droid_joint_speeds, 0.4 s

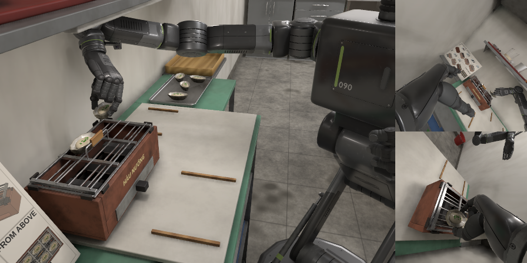R joints 89 47 -59 39 106 -100 -117, 583 -421 1044, 41 6 -91, -28 96 -7, 26, tips 16 19 124, 15 74 125, 6 45 62, -10 42 56, -22 42 51. L joints 41 30 15 120 78 -88 74, 448 202 1202, 8 -97 -23, -99 -10 8, 96, tips 15 12 123, 21 -106 124, 4 -106 125, -13 -107 122, -28 -104 102. Torso joints 289. Base. Camera 882 324 1397, -56 -67 -49, -77 64 -1

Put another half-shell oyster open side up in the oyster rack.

[-0.01, 0.02, 0.01, 0.03, 0.01, 0.00, 0.01, 0.89, 0.000, 0.000, 0.000, 0.000, 0.000, 0.000, 0.000, 0.000, 0.000, 0.000, 0.000, 0.000, 0.000, 0.000, 0.000, 0.00, 0.00, 0.00, 0.02, 0.00, 0.00, 0.01, 0.00, 0.000, 0.000, 0.000, 0.000, 0.000, 0.000, 0.000, 0.000, 0.000, 0.000, 0.000, 0.000, 0.000, 0.000, 0.000, 0.000, 0.023, 0.017, 0.004]
